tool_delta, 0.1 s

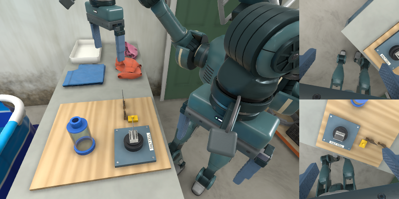R -115 203 464, 0 100 0, -70 0 71, 110. L 120 263 162, 0 100 0, -70 0 71, 110. Base. Camera 1484, 3 65 76, 100 -4 0

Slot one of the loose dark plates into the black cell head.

R501499500 L501499500 B500500500
